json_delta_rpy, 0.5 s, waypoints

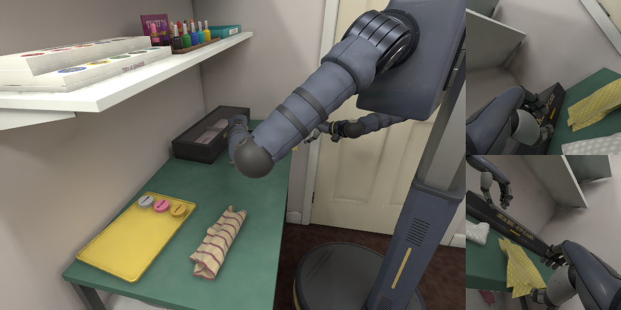R 399 -99 522, 66 6 -74, 74 6 67, 50, tips 15 14 124, 21 79 125, 4 80 125, -12 80 122, -28 82 109. L 550 124 573, 43 -45 -78, -54 57 -62, 21, tips 15 -29 124, 21 -64 125, 4 -65 125, -13 -65 122, -28 -66 110. Base. Camera -128 812 1021, 64 -59 -50, -70 -71 -6

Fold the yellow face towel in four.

{"right": {"position": {"x": 22.4, "y": -24.3, "z": -56.5}, "rotation": {"roll": 0.6, "pitch": -8.2, "yaw": 26.5}, "thumb": {"thumb_x": 0.1, "thumb_y": 0.1, "thumb_z": 0.0}, "index": {"index_x": 0.0, "index_y": -0.7, "index_z": 0.0}, "middle": {"middle_x": 0.0, "middle_y": 0.1, "middle_z": 0.0}, "ring": {"ring_x": 0.0, "ring_y": -0.7, "ring_z": 0.0}, "little": {"little_x": 0.8, "little_y": -0.3, "little_z": 0.0}}, "left": {"position": {"x": -52.3, "y": 66.8, "z": 18.6}, "rotation": {"roll": -0.9, "pitch": -1.0, "yaw": 7.1}, "grip": 0.22, "thumb": {"thumb_x": 0.0, "thumb_y": -0.1, "thumb_z": 0.0}, "index": {"index_x": 0.0, "index_y": 0.4, "index_z": 0.0}, "middle": {"middle_x": 0.1, "middle_y": -0.7, "middle_z": -0.4}, "ring": {"ring_x": -0.2, "ring_y": 0.5, "ring_z": 0.2}, "little": {"little_x": 0.1, "little_y": -0.2, "little_z": 0.0}}}
